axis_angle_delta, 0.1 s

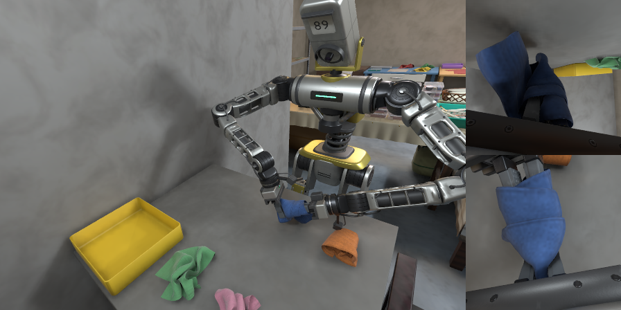R 385 -7 58, -4 36 -93, 93 35 9, 12. L 372 24 83, 36 -87 -34, 92 27 29, 11. Base. Camera 943 330 637, -63 -63 -45, -68 73 -8

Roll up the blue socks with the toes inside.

right position: 0.0 -0.1 0.0; rotation: -0.78 0.11 -0.62 0.1; gripper: 0.9
left position: -0.2 0.7 0.3; rotation: 0.34 -0.85 -0.41 3.7; gripper: 1.1
base: 0.0 0.0 0.0
